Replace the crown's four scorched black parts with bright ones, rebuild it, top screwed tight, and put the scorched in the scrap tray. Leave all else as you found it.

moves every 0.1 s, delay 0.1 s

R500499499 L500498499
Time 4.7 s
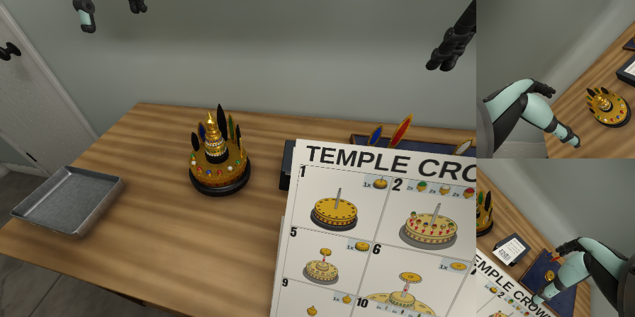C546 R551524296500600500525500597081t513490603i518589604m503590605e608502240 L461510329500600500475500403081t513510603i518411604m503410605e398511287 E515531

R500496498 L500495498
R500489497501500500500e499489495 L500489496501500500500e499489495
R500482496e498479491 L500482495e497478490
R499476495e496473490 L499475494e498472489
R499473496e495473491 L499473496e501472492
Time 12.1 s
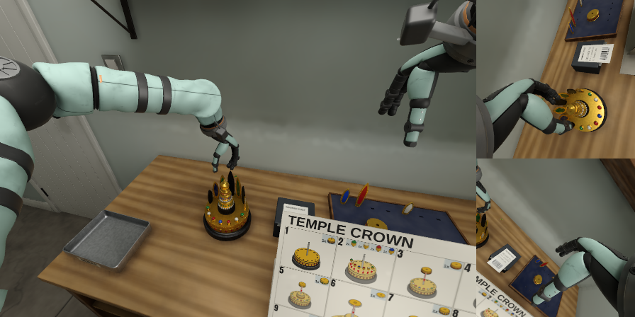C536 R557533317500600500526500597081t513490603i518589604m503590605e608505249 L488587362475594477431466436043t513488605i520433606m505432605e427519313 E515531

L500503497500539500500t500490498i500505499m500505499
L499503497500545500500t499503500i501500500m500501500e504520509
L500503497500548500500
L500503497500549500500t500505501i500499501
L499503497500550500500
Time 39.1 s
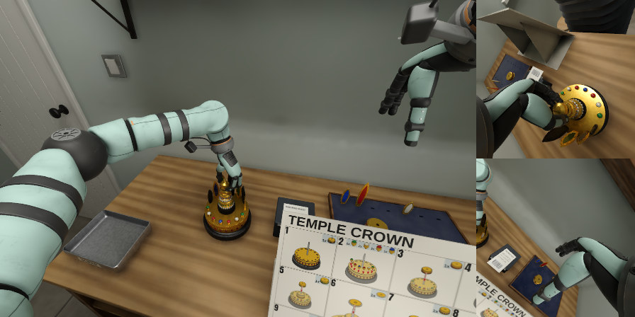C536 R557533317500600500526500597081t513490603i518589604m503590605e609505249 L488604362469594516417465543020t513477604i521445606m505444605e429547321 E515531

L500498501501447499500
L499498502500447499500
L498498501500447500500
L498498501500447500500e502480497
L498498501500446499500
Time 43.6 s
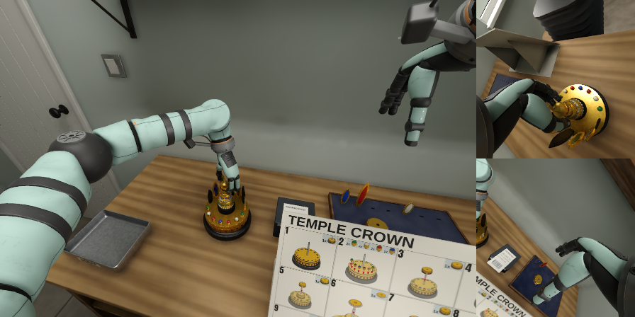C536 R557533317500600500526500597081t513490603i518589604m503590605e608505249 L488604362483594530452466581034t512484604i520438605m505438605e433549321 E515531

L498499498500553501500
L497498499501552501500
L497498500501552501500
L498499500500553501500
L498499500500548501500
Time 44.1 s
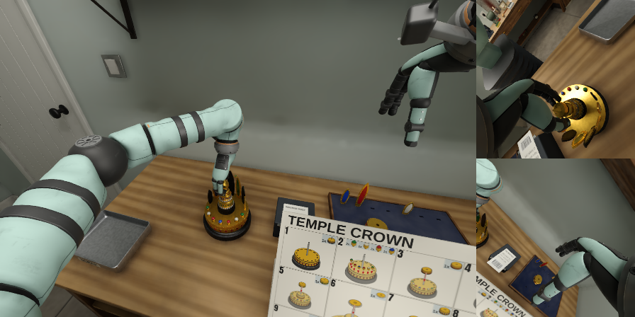C536 R557533317500600500526500597081t513490603i518589604m503590605e608505249 L487603362513594532535466587034t512484604i520438605m505438605e437552322 E515531

L498498500501528500500
hold
hold
hold
L500498498500498500500t500495500i500504500m500504500
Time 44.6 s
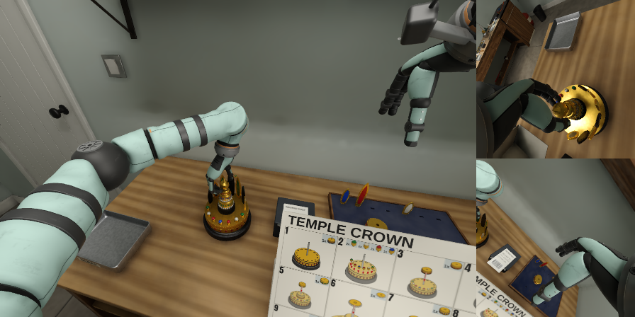C536 R557533317500600500526500597081t513490603i518589604m503590605e608505249 L487604362526594523570465563034t512484604i520438605m505438605e437554322 E515531

L500498498500497500500
L500499499500497500500t500495500i500504500m500504500
L500499499500497500500t500496500i500504500m500504500
L500498498500494500500t500496500i500502500m500499500
L500498498500488500500t500501500i499500500m500499500
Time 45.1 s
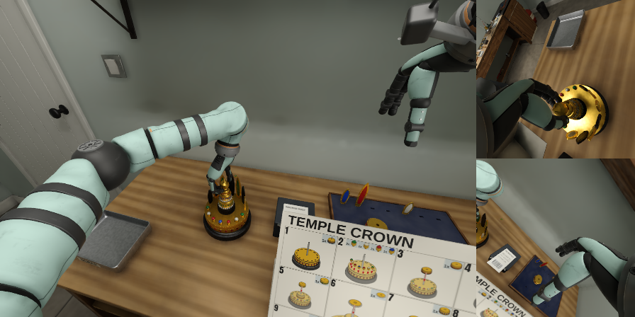C536 R557533317500600500526500597081t513490603i518589604m503590605e608505249 L487604362524594524567466566025t512479604i520442605m505442605e437554322 E515531

L501499498500472500500t501492498i499504499m500504499
L502499498500455500500t502483495i499508498m500509498
L502498498500448500500t503479493i499511497m500511497
L502498498500446500500t504478492i498512496m499509496
L501498499500446500500e493493499
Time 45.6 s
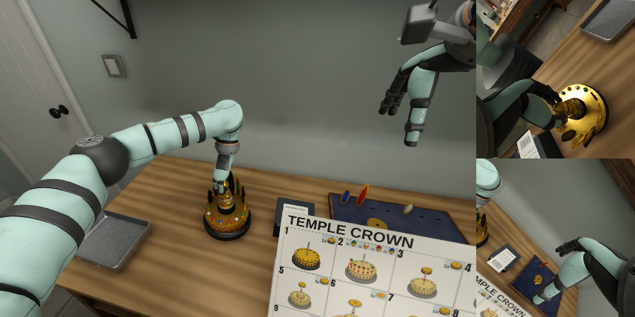C536 R557533317500600500526500597081t513490603i518589604m503590605e608505249 L488604362502594534506466594020t511476604i521443605m506444605e436551322 E515531

L501497499501447499500t504477492i498513497m499510497
L502497499501447499500
L501498500500447499500
L501498500500447499500
L501498500500447500500e487488496
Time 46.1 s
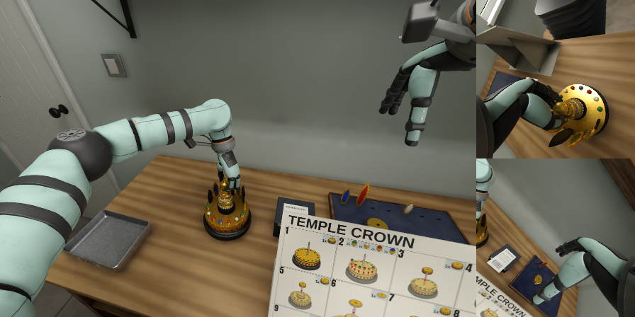C536 R557533317500600500526500597081t513490603i518589604m503590605e608505248 L488603362473594522429465561020t511476604i520443606m505445605e431548321 E515531

L500498500500446500500
L500498501501446499500t506477492i498512496m500509496
L500498500501447499500
L499498500501447500500
L499498500500447500500e503478497
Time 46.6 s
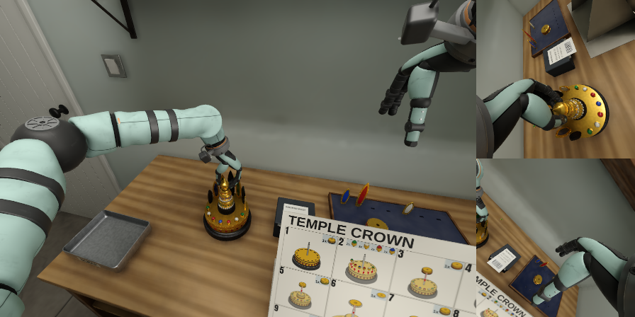C536 R557533317500600500526500597081t513490603i518589604m503590605e609505249 L488604362469594486415465461020t510476604i520444605m505445605e424538318 E515531

L499498500500447500500t507477491
L499498499501447500500
L498498499501446500500
L498498499500446500500
L499498498500447501500e525481499
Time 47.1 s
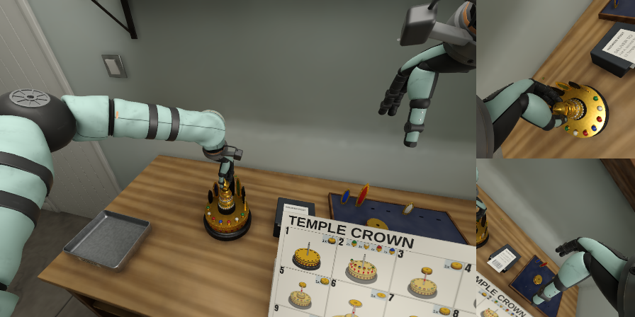C536 R557533317500600500526500597081t513490603i518589604m503590605e609505249 L488604363493594466480466408020t511476604i520443605m505445605e427529317 E515531

L499498498501447501500
L499498498501447501500
L499498498500447501500
L499498497500446501500
L500498497500446501500
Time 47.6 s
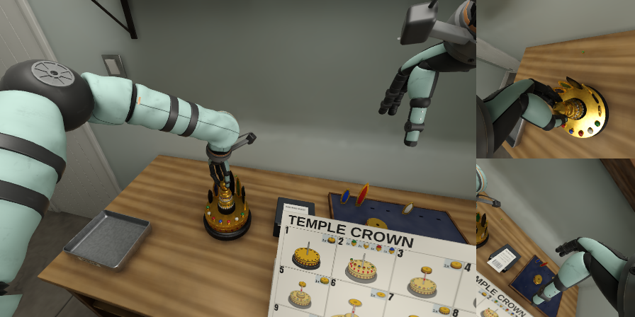C536 R557533318500600500526500597081t513490603i518589604m503590605e608505249 L487604363526594477568465435020t511476604i520443605m505445605e439520316 E515531

L500498498500450501500
L500498498500470501500
L500498499500490501500
Lt506478492i498514495
hold
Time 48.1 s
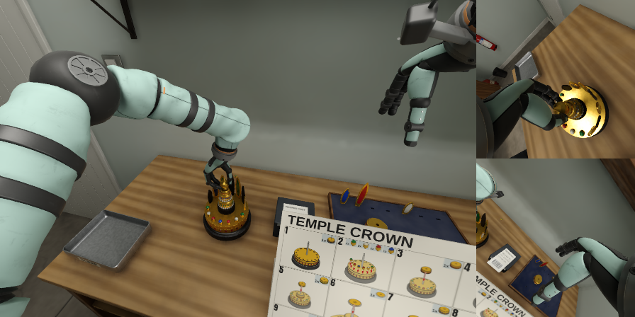C536 R557533318500600500526500597081t513490603i518589604m503590605e608505249 L487603362534594498594466494020t513476604i520443605m505445605e448518315 E515531

hold
L500496500
L500494500
L500493500
L499492499t503478492
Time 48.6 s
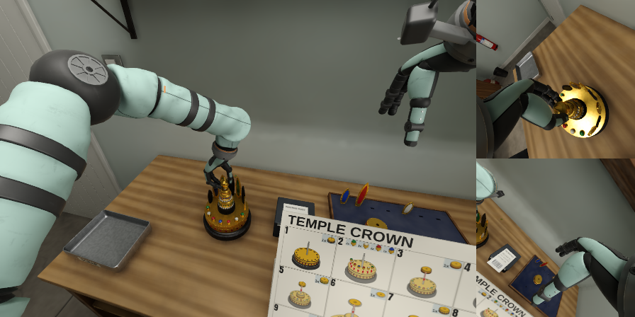C536 R557533318500600500526500597081t513490603i518589604m503590605e608505249 L487602362534594498594466494020t514476604i520443605m505445605e449518315 E515531

L499493499
Lt501481494i498513497m500506498
Lt501485495i498511497m500504498
hold
hold
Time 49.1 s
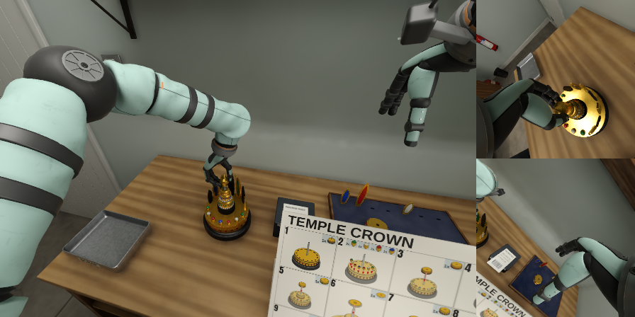C536 R557533317500600500526500597081t513490603i518589604m503590605e608505249 L487601362534594498594466494020t514476604i520443605m505445605e448517314 E515531

hold
L498486499500502500500
L494475500500507500500
L480483502500521500500t501485496
L467496506500536500500t501483495m500505498
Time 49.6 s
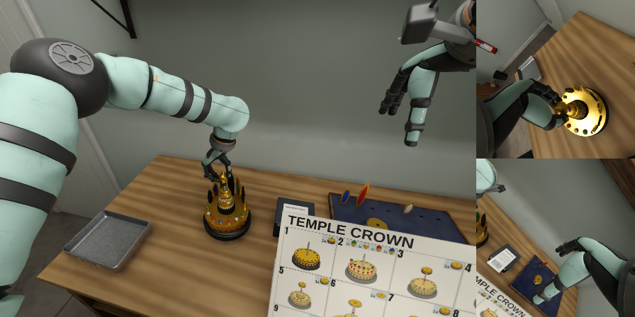C536 R557533317500600500526500597081t513490603i518589604m503590605e608505249 L485594363533594495593466484020t514476604i520442605m505445604e442513313 E515531

L460504507499543500500t501481494i498513496m500507498e454508498
L459507507499545500500t502478493i498514496
L460511507500546500500t502477492m500508497
L462518506500544500500
L470534504500535500500
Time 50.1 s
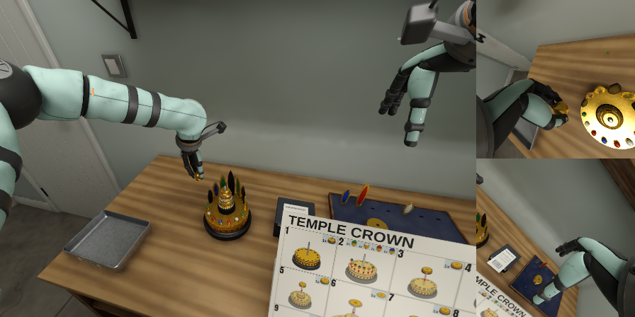C536 R557533317500600500526500597081t513490603i518589604m503590605e609505249 L464599366518594471551466421020t513476604i520443605m505445605e416522311 E515531

L480549502500524500500
L490557501500512500500
L497558500501504499500e508531512
L500552499e513527512
L501544498e513525510
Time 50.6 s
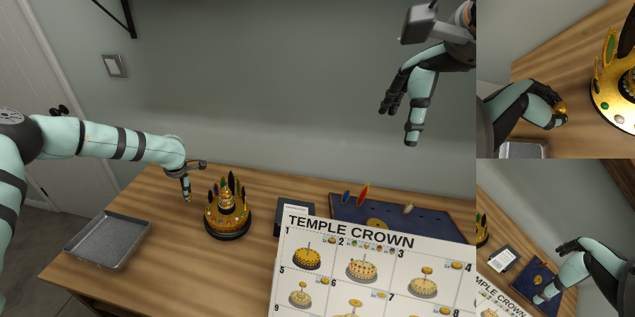C536 R557533317500600500526500597081t513490603i518589604m503590605e609505249 L455625368508594467524466409020t512476604i520443605m505445605e414536314 E515531

L501531497e509521507
L501520498
L501515499t502481494i498513496m500507498
L501512499t502485496i499511497m500505499
L501507498
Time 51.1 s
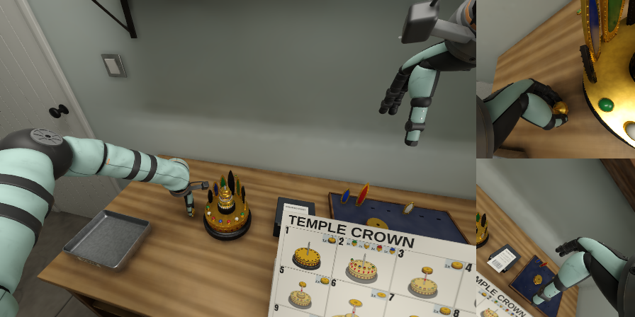C536 R557533317500600500526500597081t513490603i518589604m503590605e609505249 L455641368509594467524466409020t512476604i520443605m505445605e417545317 E515531

hold
Lt503483495m500506498
Lt503480493i498512496m500507497
Lt503477491i498514495m500509496
L501500499e494512498
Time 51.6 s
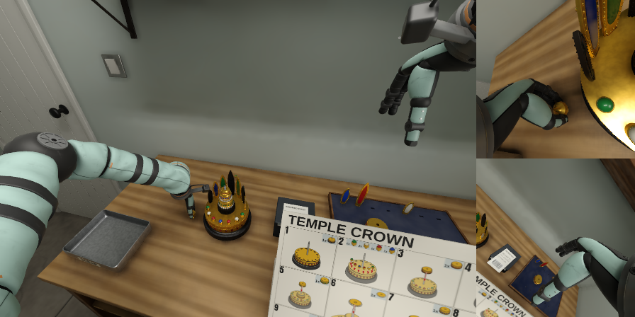C536 R557533317500600500526500597081t513490603i518589604m503590605e608505249 L455643368509594467524466409020t512477604i520443605m505445605e418547317 E515531

Lm500508497e486522495
Lt504477492i497513496e485525494
Le486526493
Le488528492
Le490529492
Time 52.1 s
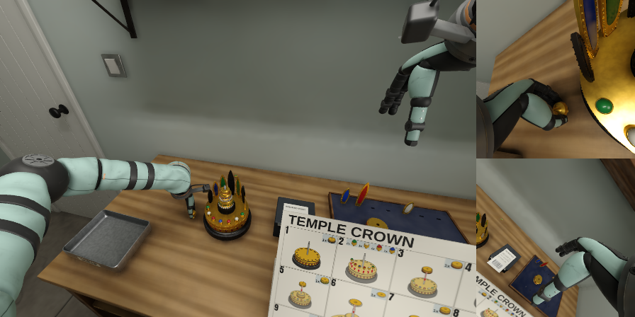C536 R557533317500600500526500597081t513490603i518589604m503590605e609505249 L456643368509594467524466409020t511477604i520444605m505445605e411556315 E515531

Le493529492
Le494530491
Le497531491
Le499529491
L500499498
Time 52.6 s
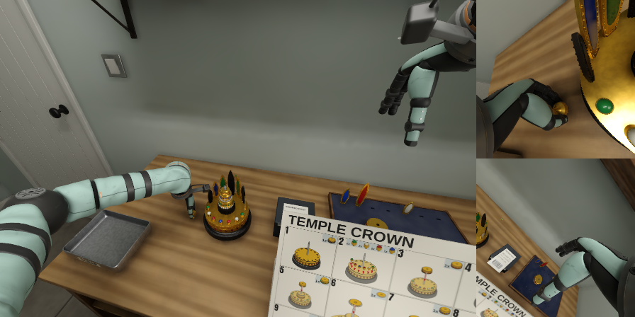C536 R557533317500600500526500597081t513490603i518589604m503590605e609505249 L456644368509594467524466409020t511477604i520443605m505445605e406574309 E515531

hold
Lt504479493i499513496m500507497
Lt504483495i499511497m500505498
Lt504481494i498512497m500506498
Lt502489497i498507498m500504499
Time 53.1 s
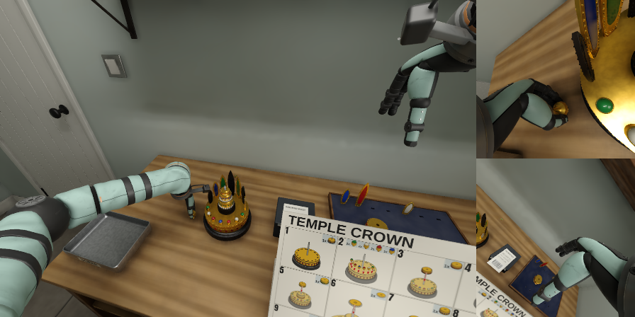C536 R557533318500600500526500597081t513490603i518589604m503590605e609505249 L455644368509594467524466409020t512477604i520443605m505445605e406575308 E515531

Lt500499500i500501500m500501500
L500498499t499501500i500499500m500499500
Lt500501500i500499500m500498500
Lt500501500i500498500m500498500
Lt500502500i500497500m500497500
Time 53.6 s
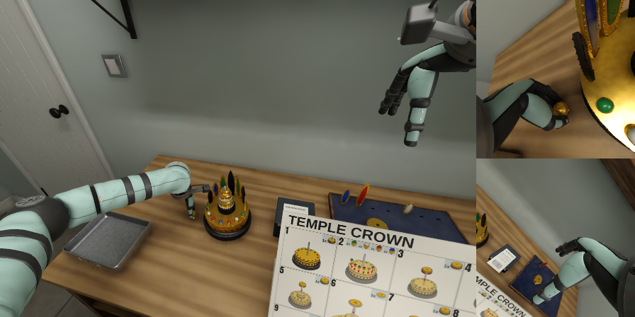C536 R557533318500600500526500597081t513490603i518589604m503590605e609505249 L455643368509594467524466409024t512479604i520441605m505443605e406575308 E515531

L500492499t500509500i500492500m500492500
L500480499t501514500i500487500m500487500
L500466499t501516500i500485500m500484500
L501453499i500490500
L501445499
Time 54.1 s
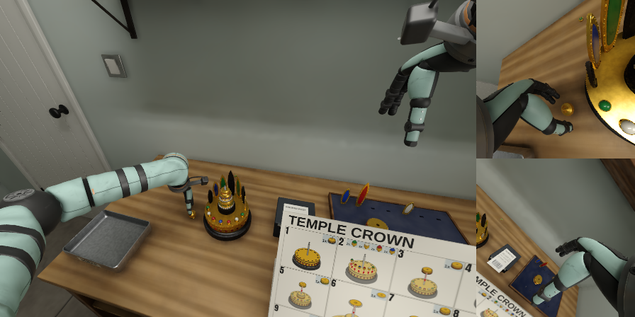C536 R557533317500600500526500597081t513490603i518589604m503590605e609505249 L455633368509594468524466409053t512493605i520427606m505428605e404571308 E515531

L501440499500501500500
L504440498500507501500
L511443497502519501500
L518455496505530500500
L523475494506539500500
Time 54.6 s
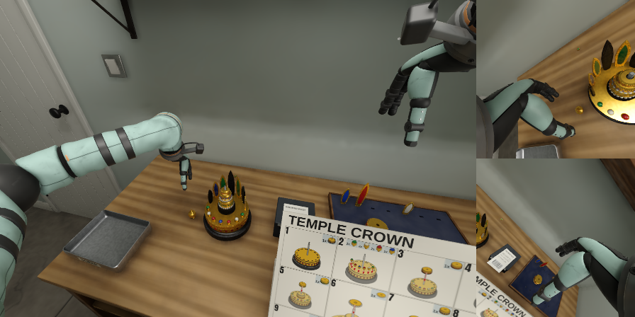C536 R557533317500600500526500597081t513490603i518589604m503590605e609505249 L459603367502595470506470405060t513497604i520424606m505424605e402556309 E515531

L525491494506544499500e503515501
L525497494506545497500
L524498494506544496500
L524499494506544495500
L524499494505544494500
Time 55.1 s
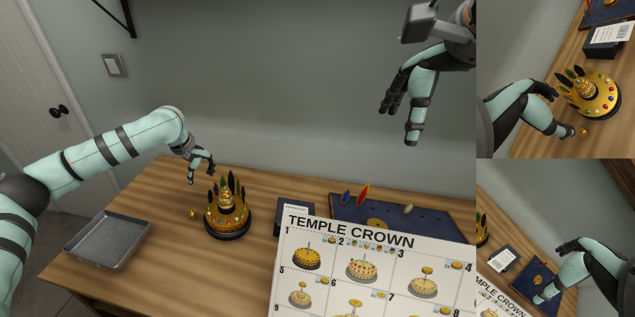C536 R557533317500600500526500597081t513490603i518589604m503590605e609505249 L473599365487599489425484436060t513497604i520424606m505424605e404563310 E515531

L523498494504545493500
L522499494503544493500
L522499495501543493500
L520499496500538494500
L515498497500528495500
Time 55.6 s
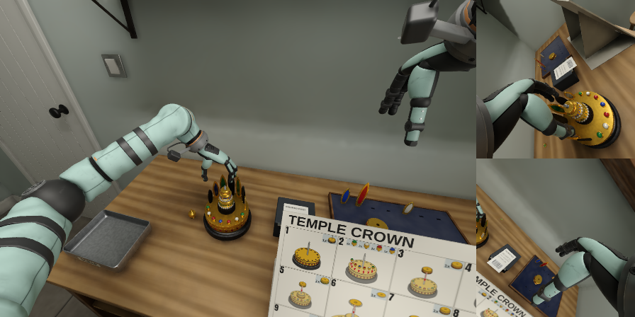C536 R557533317500600500526500597081t513490603i518589604m503590605e609505249 L485599363497600500401497511060t513497604i520424606m505424605e417570315 E515531

L509498497500517497500
hold
L500499498501502500500
hold
hold
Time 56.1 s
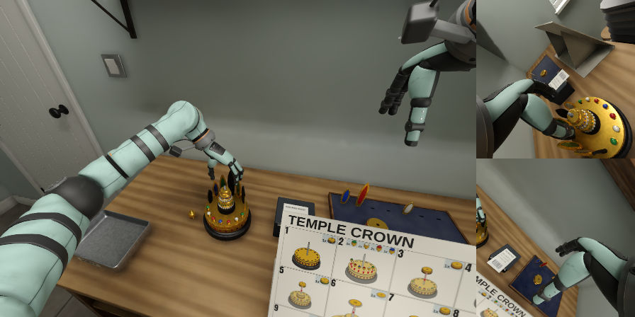C536 R557533317500600500526500597081t513490603i518589604m503590605e609505249 L488599362500600501404500527060t513497604i520424606m505424605e421570316 E515531

L500512499
L499525499
L499532499
L500535499
L500532499
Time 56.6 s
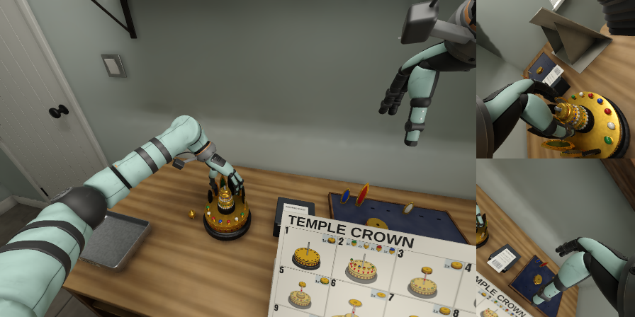C536 R557533317500600500526500597081t513490603i518589604m503590605e608505249 L488611362500600500404500526060t513497604i520424606m505424605e421575315 E515531

L499525499500499500500
L500514498
hold
hold
hold
Lt500495500i500504500m500505500
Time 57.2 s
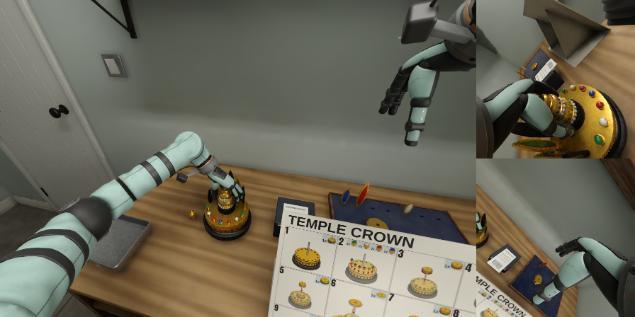C536 R557533317500600500526500597081t513490603i518589604m503590605e608505249 L488620362500600500403500525060t513497604i520424606m505424605e422581313 E515531

hold
Lt500495500i500504500m500505500
Lt500495500i500504500m500505500
Lt500496500i500504500m500505500
Lt500496500i500504500m500505500
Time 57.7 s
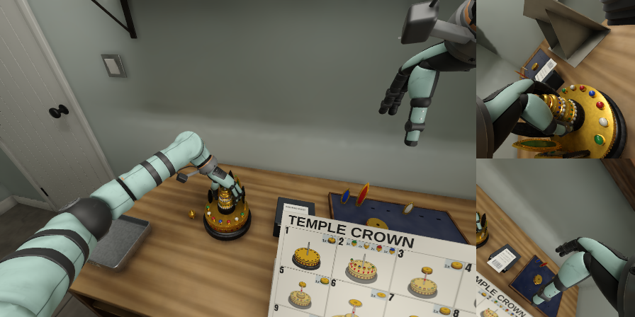C536 R557533317500600500526500597081t513490603i518589604m503590605e608505249 L488620362500600500403500525047t513491605i520430606m505432605e422581313 E515531

Lt500501500i500505500m500505500
Li500505500m501500500
Li500505500m500499500
Lt500497500i500501500m500501500
Lt500490499i499503499m500505499
Lt501483498i499506499m500508498
L500493499t501482498i499508499m500508498
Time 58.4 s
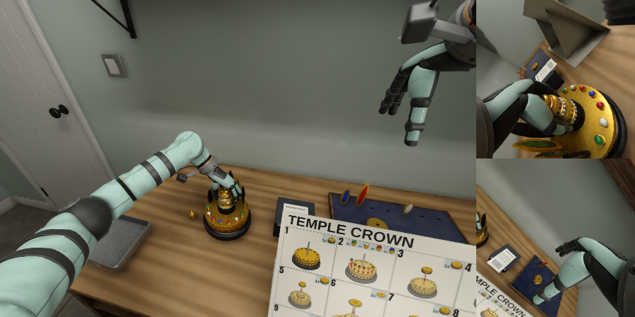C536 R557533317500600500526500597081t513490603i518589604m503590605e608505249 L488620362500600500403500525044t513491604i520434606m505434605e422581313 E515531

L500483499t501482498i499509499m500509498
L500475499i499510499
L500471499
L500470498
L500471499
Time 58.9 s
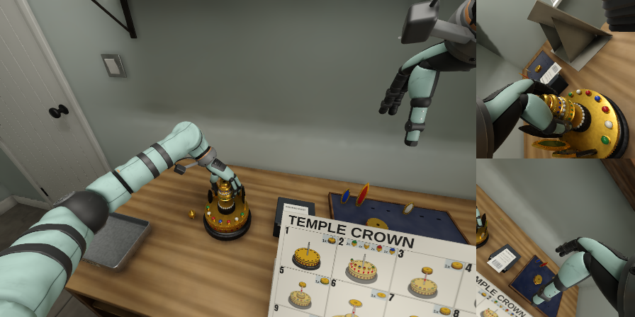C536 R557533317500600500526500597081t513490603i518589604m503590605e608505249 L488611362500600500403500525042t513490605i520435606m505435605e421577314 E515531

L500469499
L500466499
L497465496
L491466491
L484484486
